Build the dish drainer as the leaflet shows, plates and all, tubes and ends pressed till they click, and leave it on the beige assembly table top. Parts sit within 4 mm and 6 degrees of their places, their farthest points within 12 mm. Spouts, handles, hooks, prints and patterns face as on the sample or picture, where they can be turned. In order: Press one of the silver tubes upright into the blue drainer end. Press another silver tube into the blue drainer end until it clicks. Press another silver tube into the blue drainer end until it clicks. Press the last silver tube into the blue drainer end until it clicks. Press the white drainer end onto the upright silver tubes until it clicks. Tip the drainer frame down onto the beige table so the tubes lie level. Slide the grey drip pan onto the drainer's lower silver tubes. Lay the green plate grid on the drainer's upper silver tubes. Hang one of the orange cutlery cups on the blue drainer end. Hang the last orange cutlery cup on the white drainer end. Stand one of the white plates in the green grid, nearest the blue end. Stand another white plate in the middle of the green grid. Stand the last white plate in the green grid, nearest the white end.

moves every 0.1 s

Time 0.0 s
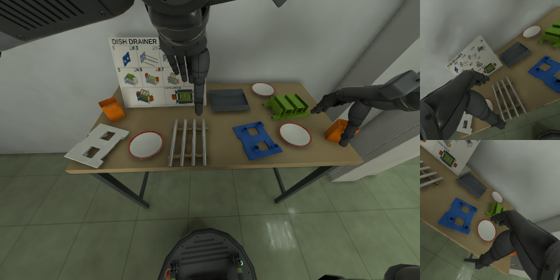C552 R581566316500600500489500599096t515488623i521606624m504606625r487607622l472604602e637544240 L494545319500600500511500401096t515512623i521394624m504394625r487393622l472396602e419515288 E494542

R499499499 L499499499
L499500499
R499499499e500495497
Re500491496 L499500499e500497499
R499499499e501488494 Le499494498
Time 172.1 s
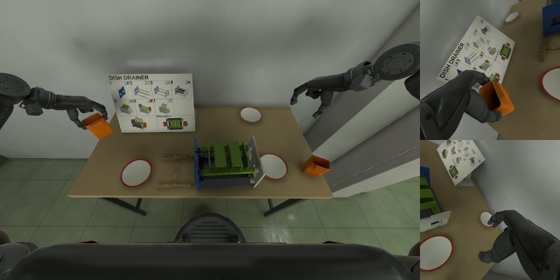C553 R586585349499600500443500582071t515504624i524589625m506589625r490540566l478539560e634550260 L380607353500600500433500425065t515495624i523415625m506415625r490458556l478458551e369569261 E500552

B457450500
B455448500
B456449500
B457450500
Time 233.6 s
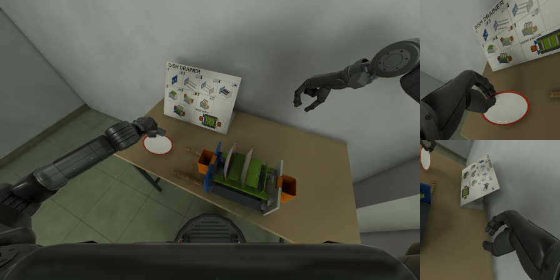C553 R584584350500600501442499582020t514529625i524564625m506564625r490540566l478539560e632553263 L437623350498597524509524403000t515461624i523445624m506445623r490457556l478458551e378590266 E500552

L501478489518500502500
L501473491515499501500
L500466494511497501500
L500456497507493501500
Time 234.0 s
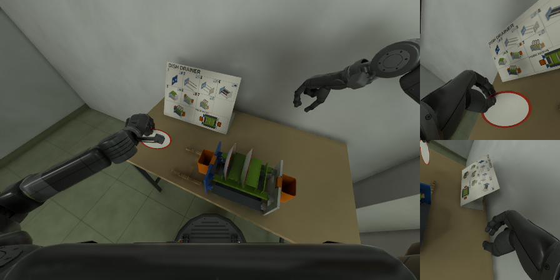C553 R584584350500600501442499582020t514529625i524564625m506564625r490540566l478539560e632553264 L437611347495590543511543410001t515461624i523445624m506445623r490457556l478458551e376588261 E500552

L500448500504490501500
L501444500501488500500
L501441500501487500500e520494543
L501442500501487501500e523489547
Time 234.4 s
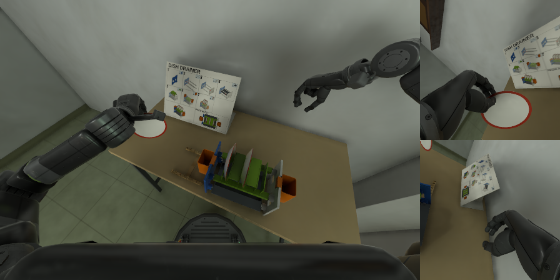C553 R584584350500600501442500582020t514529625i524564625m506564625r490540566l478539560e632553263 L437588347488589544526546415001t515461624i523445624m506445623r490457556l478458551e381587273 E500552

L501444500501487501500e525485546
L500452500500489500500e523483539
L501465499500493500500e507467526
L499479499500495501500e493459514
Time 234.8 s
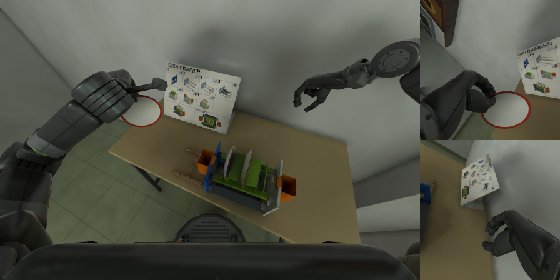C553 R584584350500600501442499582020t514529625i524564625m506564625r490540566l478539560e632553263 L438571347482589542536546419001t515461624i523445624m506445623r490457556l478458551e388579289 E500552

L497490499e492471504
L498497499e497490501
Lt500487495m500503499e499499500
hold
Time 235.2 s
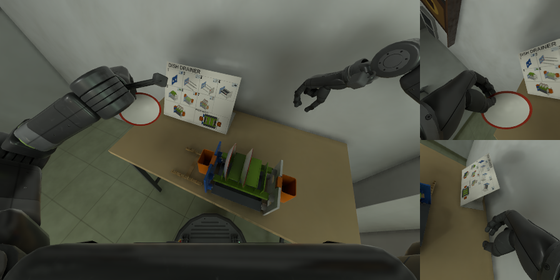C553 R584584350500600501442499582020t514529625i524564625m506564625r490540566l478539560e632553263 L437570347480589542537546420001t515461624i523445624m506445623r490457556l478458551e386571290 E500552

Ll501501502
hold
hold
Lt501488495l501501501
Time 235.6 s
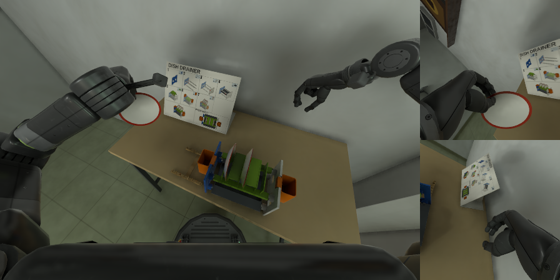C553 R584584350500600501442499582020t514529625i524564625m506564625r490540566l478539560e632553263 L437570347480589542537546420000t515460624i523445624m506445624r490457556l479459552e386571290 E500552

L499499499
Ll501501501
hold
hold
hold
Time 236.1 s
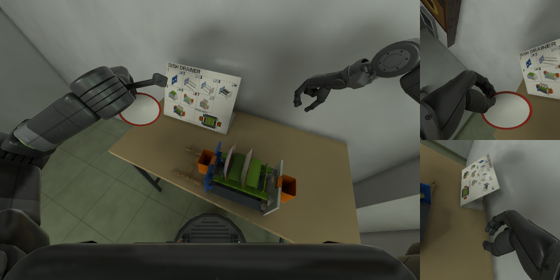C553 R584584350500600501442499582020t514529625i524564625m506564625r490540566l478539560e632553263 L437570347480589542537546420000t515460623i523445624m506445624r490457556l479460553e386571290 E500552

hold
B499499500
B494495500
B487489500
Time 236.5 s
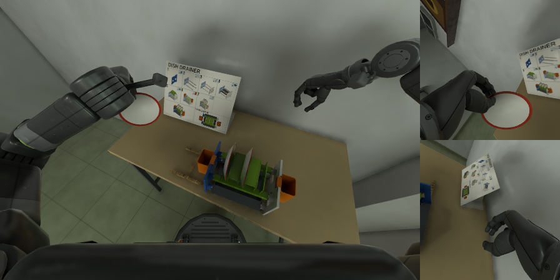C553 R584584350500600500442500582020t514529625i524564625m506564625r490540566l478539560e633553263 L438570347481589542537546419000t515460623i523445624m506445624r490457556l479460553e387571289 E500552

B479482500
B472476500
B466471499
B460466499
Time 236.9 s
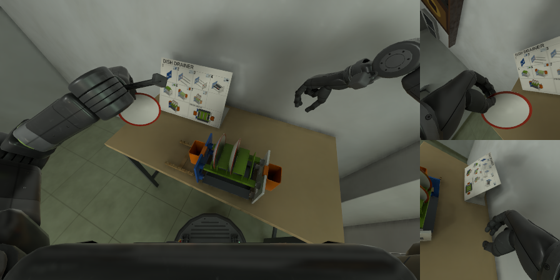C553 R584584349500600501442500582020t514529625i524564625m506564625r490540566l478539560e631553264 L438570347481589542537546420000t515460623i523445624m506445624r490457556l479460553e385571291 E500552

B456463499
B452460500
B448456500
B446454500
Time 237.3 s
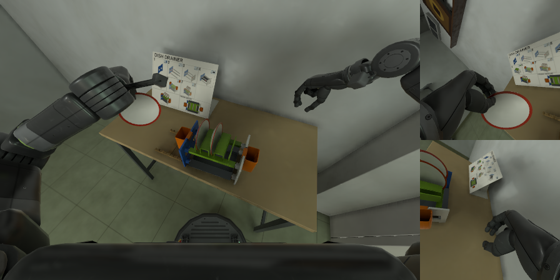C553 R584584350500600501442500582020t514529625i524564625m506564625r490540566l478539560e630553266 L437570347481589542537546420000t515460623i523445624m506445624r490457556l479460553e384571292 E500552

B444452499
B443452499
B444452499
B446454500
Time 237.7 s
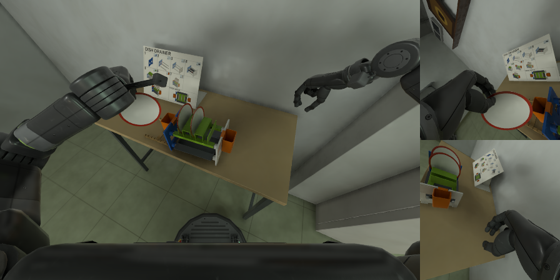C553 R584584350500600501442499582020t514529625i524564625m506564625r490540566l478539560e629553267 L437570348480589542537546420001t515460623i523445624m506445624r490457556l479460553e383571293 E500552

B448455500
B451459500
B455462499
B460466499
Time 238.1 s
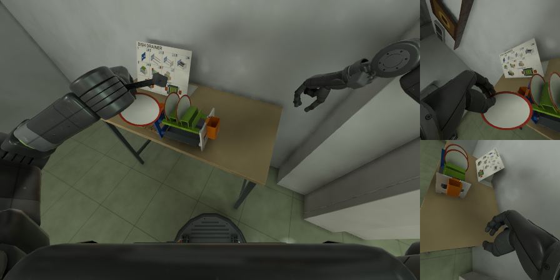C553 R584584350500600501443499582020t514529625i524564625m506564625r490540566l478539560e630553266 L437569348480588542537547420001t515460623i523445624m506445624r490457556l479460553e384571293 E500552

B465470500
B471476500
B478481500
B485487499
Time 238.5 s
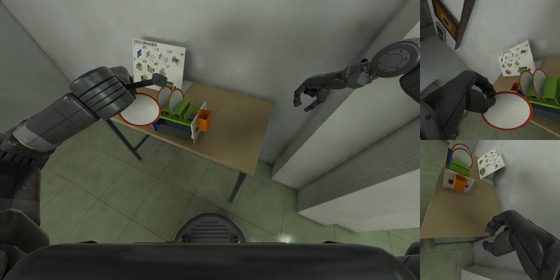C553 R584584350500600501442499582020t514529625i524564625m506564625r490540566l478539560e631553265 L437569348480588542537547420001t515460623i523445624m506445624r490457556l479460553e385571291 E500552

B492493500
hold
hold
hold
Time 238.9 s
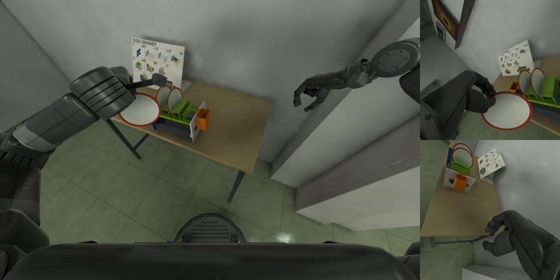C553 R584584350500600501442499582020t514529625i524564625m506564625r490540566l478539560e632553263 L437570347480589542537546420001t515460623i523445624m506445624r490457556l479460553e386571289 E500552

hold
hold
hold
hold
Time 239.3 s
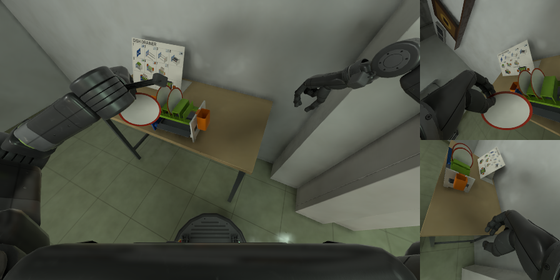C553 R584584350500600501442499582020t514529625i524564625m506564625r490540566l478539560e632553263 L437570347480589542537546420001t515460623i523445624m506445624r490457556l479460553e386571290 E500552

hold
L500499500
L504499506500498500500e502487507
L509498513501495500500e506471514
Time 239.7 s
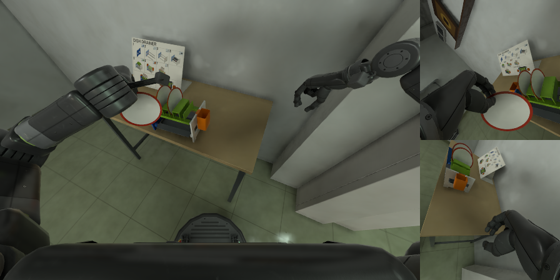C553 R584584350500600501442500582020t514529625i524564625m506564625r490540566l478539560e633553263 L439570349480589542539546420001t515460623i523445624m506445624r490457556l479460553e387570291 E500552

L514498519501492500500e508451519
L517498522501489500500e517442523
L520498525501487500500e527437525
L524498528502485500500e541440527
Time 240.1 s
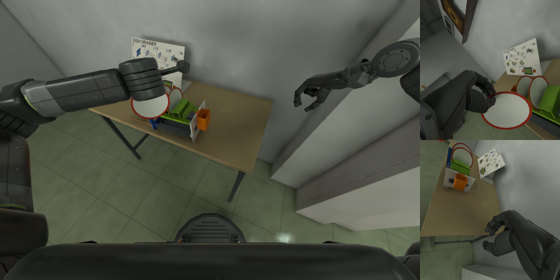C553 R584584350500600501442500582020t514529625i524564625m506564625r490540566l478539560e632553263 L446570359473588539551548428001t515460623i523445624m506445624r490457556l479460553e393548300 E500552

L526498531502482501500e554446527
L527498532502481501500e560461525
L527500532501481501500e564475522
L527501532502482501500e565484518
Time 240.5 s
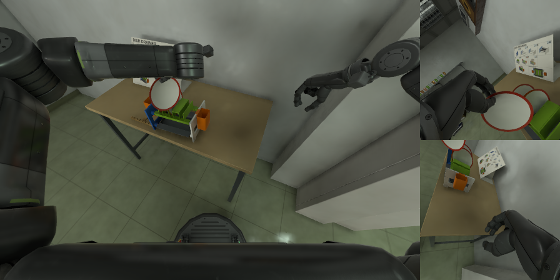C553 R584584350500600501442499582020t514529625i524564625m506564625r490540566l478539560e632553263 L456570372462587532567550445000t515460623i523445624m506445624r490457556l479460553e417531310 E500552

L525504531502482501500e566495515
L523506529501483501500e564507512
L520508525501484501500e559516508
L516509519501487501500
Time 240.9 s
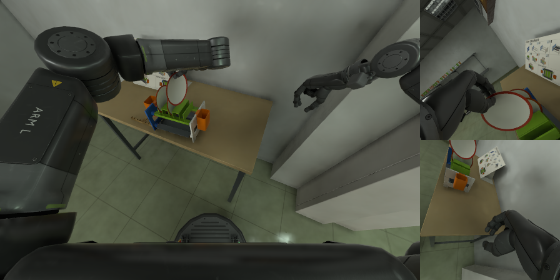C553 R584584350500600501442500582020t514529625i524564625m506564625r490540566l478539560e632553263 L466573383453585523577552463001t515460623i523445624m506445624r490457556l479460553e442532315 E500552

L511508514501490501500
L507507510501492500500
L505505507501495500500e524517499
L503503503500497500500e517515500
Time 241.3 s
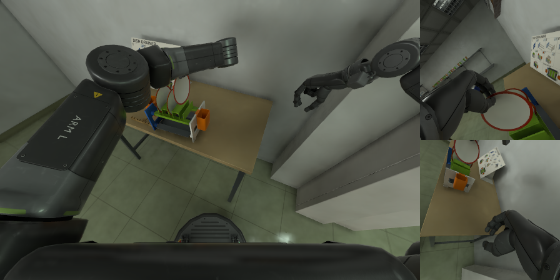C553 R584584350500600501442499582020t514529625i524564625m506564625r490540566l478539560e632553263 L469575387451585519580553472001t515460623i523445624m506445624r490457556l479460553e456539315 E500552

L501501501500498500500e510510499
L499499500
hold
hold
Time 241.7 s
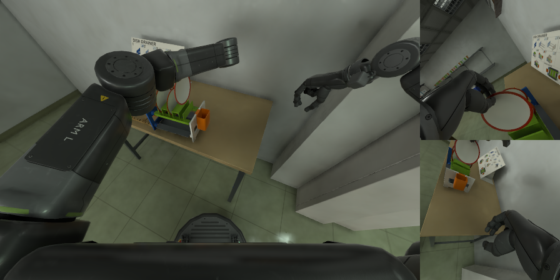C553 R584584350500600501442499582020t514529625i524564625m506564625r490540566l478539560e632553263 L469576388451585518581553473001t515460623i523445624m506445624r490457556l479460553e459542315 E500552

hold
hold
L499505499500500501500
L499511498500500502500
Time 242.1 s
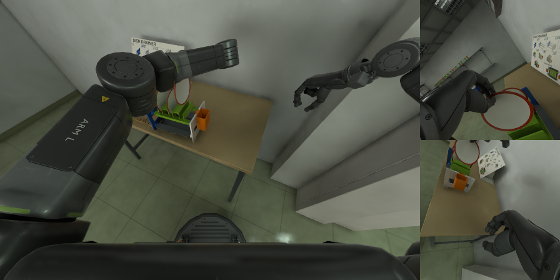C553 R584584350500600501442499582020t514529625i524564625m506564625r490540566l478539560e632553263 L469577388450585518580553473001t515460623i523445624m506445624r490457556l479460553e459542315 E500552

L499515498500500502500e504515501
L498514499500500502500e502516500
L498515499
L499514498
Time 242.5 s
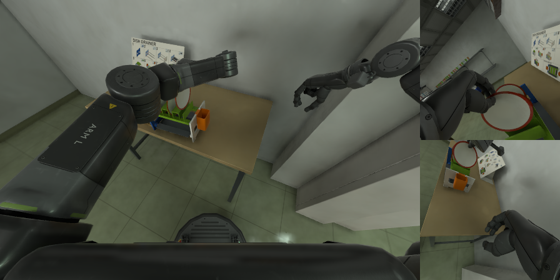C553 R584584350500600501442499582020t514529625i524564625m506564625r490540566l478539560e632553263 L469584388448583518579555473001t515460623i523445624m506445624r490457556l479460553e459548315 E500552

L501512498
L502512497
L502511497
L501511498
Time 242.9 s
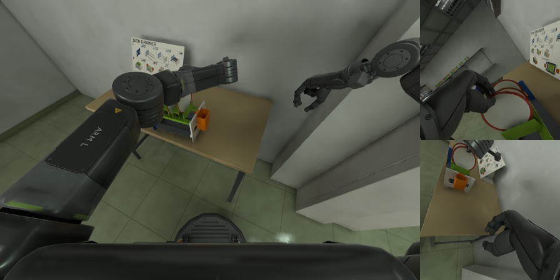C553 R584584350500600501442499582020t514529625i524564625m506564625r490540566l478539560e632553263 L470589387448583518579555473001t515460623i523445624m506445624r490457556l479460553e460551315 E500552

L500510498
L500510498
L500509498e504512499
L500510499e505514498
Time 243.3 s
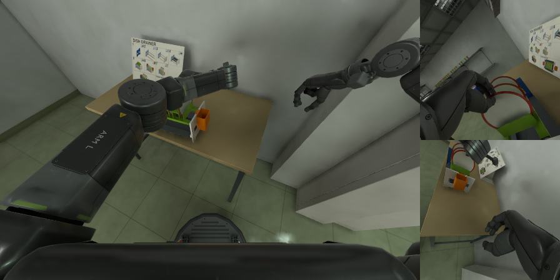C553 R584584350500600501442499582020t514529625i524564625m506564625r490540566l478539560e632553263 L471594387448583518579555473001t515460623i523445624m506445624r490457556l479460553e461555315 E500552

L499509498e503512499
L499508498
hold
L499500499
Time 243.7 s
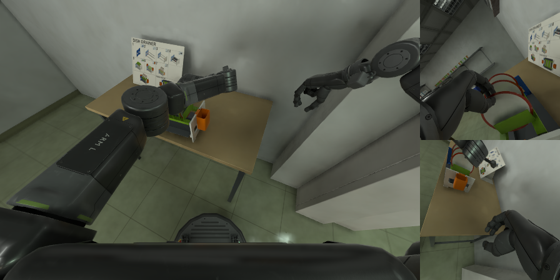C553 R584584350500600501442499582020t514529625i524564625m506564625r490540566l478539560e632553263 L471597387448583518579555473001t515460623i523445624m506445624r490457556l479460553e462558314 E500552

hold
hold
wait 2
L498499498
hold
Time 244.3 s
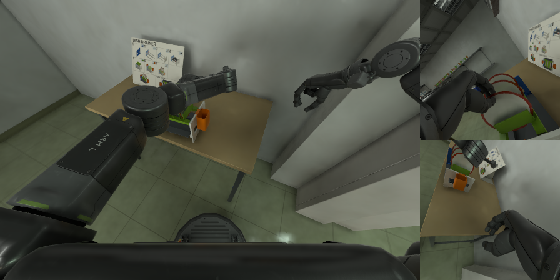C553 R584584350500600501442499582020t514529625i524564625m506564625r490540566l478539560e632553263 L471597387448583518579555473001t515460623i523445624m506445624r490457556l479460553e462558314 E500552

hold
hold
Lt501491497i499503499m500503499l500501501
L499499499t500497499i500501500m500501500
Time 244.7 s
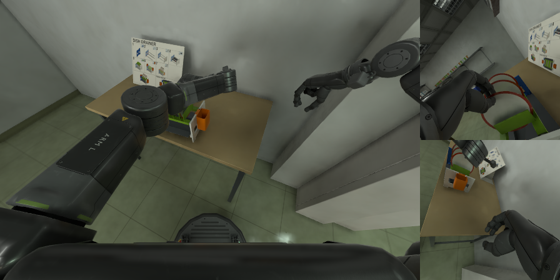C553 R584584350500600501442499582020t514529625i524564625m506564625r490540566l478539560e632553263 L470597387448583518579555473001t515461623i523445624m506445624r490457556l479461553e461558314 E500552

Lt500501500i500499500m500499500l500499500
Lt500501500i500499500l500499499
Lt500501500i500498500m500498500
Lt500502500i500497500m500497500
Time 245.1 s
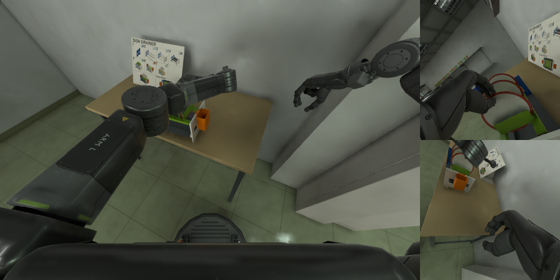C553 R584584350500600501442499582020t514529625i524564625m506564625r490540566l478539560e632553263 L470597387448583518579555473004t515463624i523443624m506443624r490457556l478460553e462559314 E500552

Lt500506500i500495500m500495500r500501502l501500501
Lt500507500i500495501m500495501l501501502
Li500496501m500496501r500502506l501501505
Li500497501r500501503
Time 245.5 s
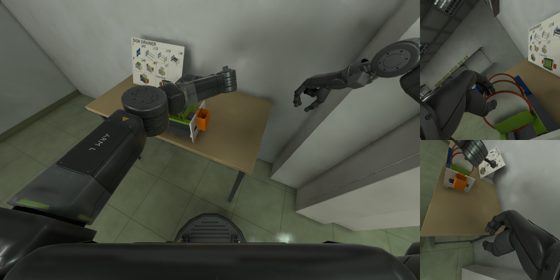C553 R584584350500600501442499582020t514529625i524564625m506564625r490540566l478539560e632553263 L470597387448583518579555473016t515469624i523438625m506438625r490458558l479461555e462559314 E500552

Lm500498501r500502506
Lt500501501r500501505l500500502
Lm500499500
hold
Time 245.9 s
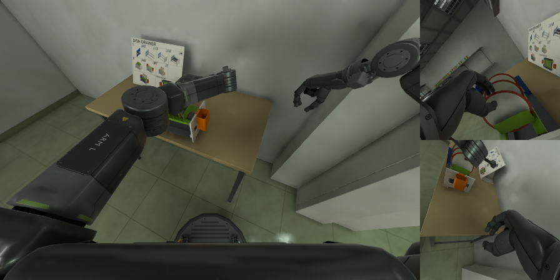C553 R584584350500600501442499582020t514529625i524564625m506564625r490540566l478539560e632553263 L470597387448583518579555473019t514471625i523436625m506436625r490460565l479462559e462559314 E500552

L499498498r500500501l500499501
L502494497
L505488496
L508480496e508486499
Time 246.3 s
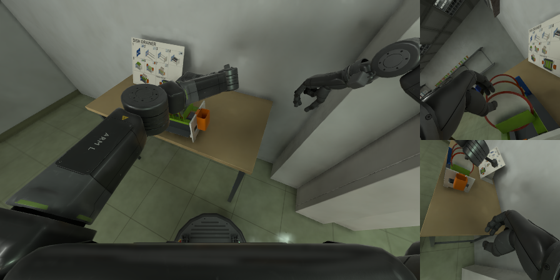C553 R584584350500600501442499582020t514529625i524564625m506564625r490540566l478539560e632553263 L472594386448583518579555473019t514471625i523436625m506436625r490460566l478461560e462558314 E500552

L507475496e509479500
L505475496e508477500
L503480497e506483499
L501488498e505491499
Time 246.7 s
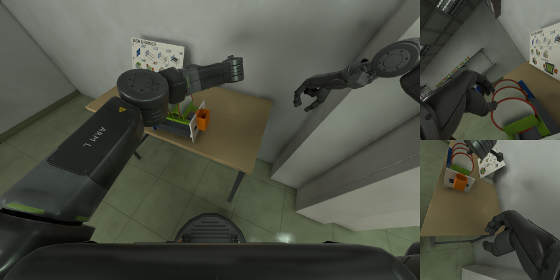C553 R584584350500600501442499582020t514529625i524564625m506564625r490540566l478539560e632553263 L474586386448583518579555473019t514471625i523436625m506436625r490460566l478461560e464549314 E500552

hold
hold
hold
L496498497500503499500t501505499i500494500m500495500e492491503
L491499494498506499500t501511499i500489500m500489500e478483504
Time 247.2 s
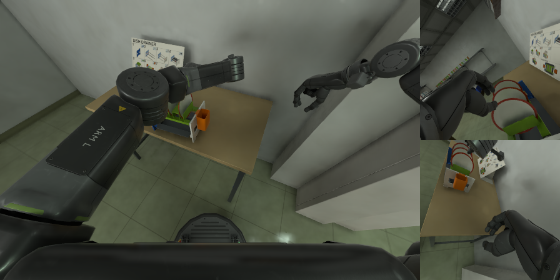C553 R584584350500600501442499582020t514529625i524564625m506564625r490540566l478539560e632553263 L474586386448584519579555472021t515471625i523435625m506435625r490460566l478461560e463547314 E500552

L484498491496511499500t500516500i500484500m500485500e459484506
L479498488494515498500t500516500i500485500m500485500e450486506
L476497486494517498500e444483501
L476498486493518498500t500505500e446485497
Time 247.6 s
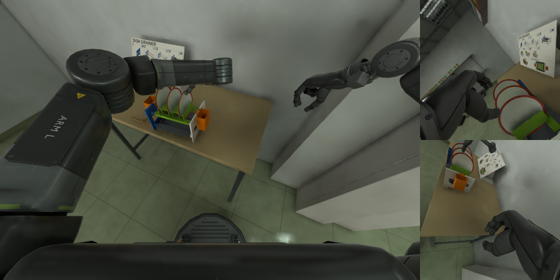C553 R584584350500600501442499582020t514529625i524564625m506564625r490540566l478539560e632553263 L467585382454586522572551453057t515489624i523417625m506417625r490460566l478461560e443540316 E500552

L477498485493519498500e448486494
L477498486493519498500
L476497486493519498500
L475499486493519497500
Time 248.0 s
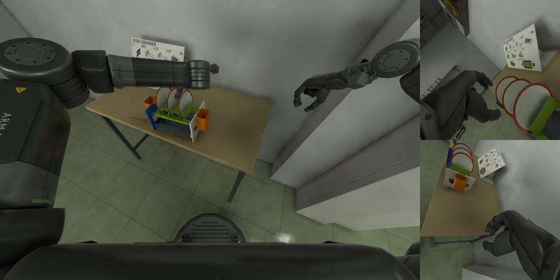C553 R584584350500600501442499582020t514529625i524564625m506564625r490540566l478539560e632553263 L458585377462589525558544431060t515491624i523416625m506416625r490460566l478461560e422535312 E500552

L476498486493518497500
L476499486493518498500
L476498486493519498500
L476498486493519498500
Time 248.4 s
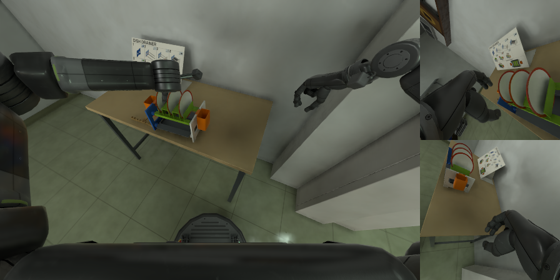C553 R584584350500600501442499582020t514529625i524564625m506564625r490540566l478539560e632553263 L449585371472593525538534414060t515491624i523416625m506416625r490460566l478461560e402533303 E500552

L476497486493519497500
L475498487493519497500
L475499487493518498500
L477499487494518498500
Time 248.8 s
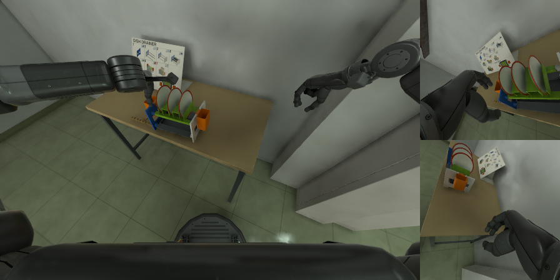C553 R584584350500600501442499582020t514529625i524564625m506564625r490540566l478539560e632553263 L440585366481596522515524404060t515491624i523416625m506416625r490460566l478461560e385535290 E500552

L480498489495516498500
L483498491496513498500
L487498493496509499500
L491498495497507499500
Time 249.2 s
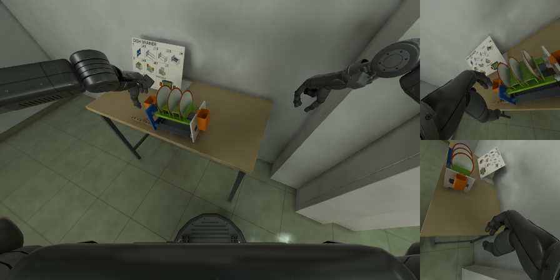C553 R584584350500600501442499582020t514529625i524564625m506564625r490540566l478539560e633553263 L434584362487597518496518402060t515491624i523416625m506416625r490460566l478461560e377537280 E500552

L494499497498505499500
L496499498
L498499498499501500500
hold
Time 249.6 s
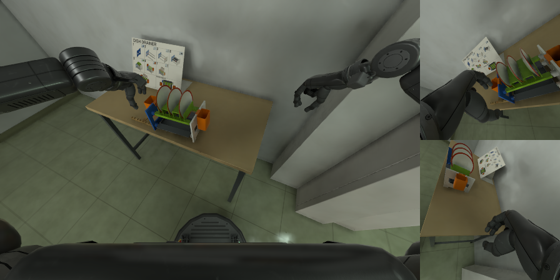C553 R584584350500600501442499582020t514529625i524564625m506564625r490540566l478539560e632553263 L432584361489598517492516402060t515491624i523416625m506416625r490460566l478461560e375538277 E500552

hold
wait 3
L500500500
hold
hold
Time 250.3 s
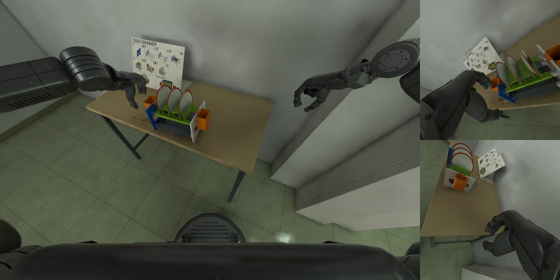C553 R584584350500600501442499582020t514529625i524564625m506564625r490540566l478539560e632553263 L432585362489598517492516402060t515491624i523416625m506416625r490460566l478461560e375537278 E500552

L500499499
hold
hold
hold
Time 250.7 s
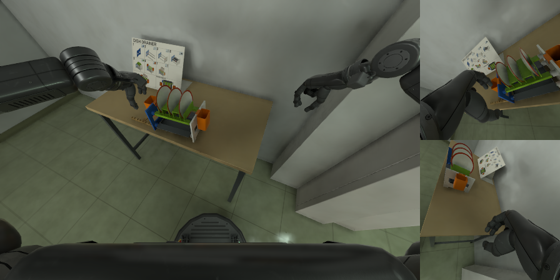C553 R584584350500600501442499582020t514529625i524564625m506564625r490540566l478539560e632553263 L432585362489598517492516402060t515491624i523416625m506416625r490460566l478461560e375537278 E500552

hold
hold
hold
hold
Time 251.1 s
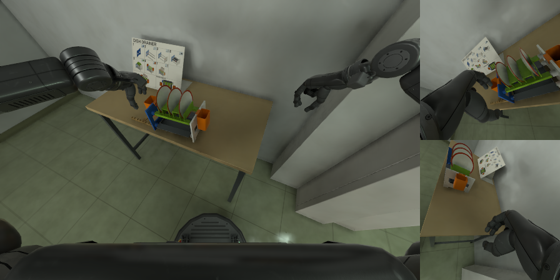C553 R584584350500600501442499582020t514529625i524564625m506564625r490540566l478539560e632553263 L432585362489598517492516402060t515491624i523416625m506416625r490460566l478461560e375537278 E500552

done
